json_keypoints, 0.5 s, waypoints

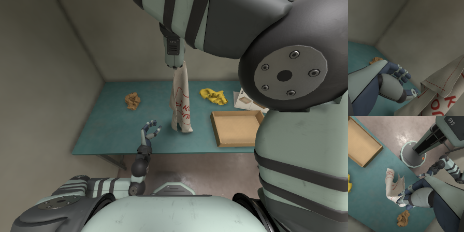R 517 -17 1319, 73 -10 -67, -67 7 -74, 0, tips 14 37 105, 19 46 107, 3 39 105, -11 38 102. L 418 85 1050, 71 -70 4, -70 -71 1, 26, tips 13 -20 104, 18 -59 105, 3 -59 105, -11 -59 102. Base. Head 0 55. Camera 126 2 1546, 57 0 -82, 0 -100 0
{"right": {"points": [428.6, -4.7, 1400.2, 523.2, -17.8, 1326.9, 509.8, -16.3, 1312.1], "thumb": [14.1, 37.0, 105.3], "index": [18.7, 45.7, 106.5], "middle": [3.4, 39.4, 105.5], "ring": [-10.7, 38.0, 102.3]}, "left": {"points": [333.0, 169.0, 1045.8, 401.8, 68.2, 1050.7, 434.5, 101.1, 1050.1], "thumb": [12.7, -19.9, 104.4], "index": [17.7, -58.8, 105.3], "middle": [3.2, -59.0, 105.0], "ring": [-10.5, -59.2, 101.8]}, "base": [0.0, 0.0, 0.000], "head": [0.000, 0.959]}

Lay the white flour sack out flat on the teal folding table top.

{"right": {"points": [428.1, -7.0, 1400.4, 522.9, -19.8, 1327.2, 509.5, -18.3, 1312.4], "thumb": [20.9, 83.4, 72.3], "index": [13.6, 14.2, 87.8], "middle": [4.9, 25.9, 96.2], "ring": [-10.7, 37.9, 102.3]}, "left": {"points": [332.4, 56.9, 1070.0, 428.7, -18.3, 1062.4, 450.1, 23.6, 1072.9], "thumb": [12.7, -19.6, 104.6], "index": [17.6, -59.2, 105.4], "middle": [3.2, -60.0, 105.0], "ring": [-10.5, -60.2, 101.8]}, "base": [0.0, -0.1, 0.000]}
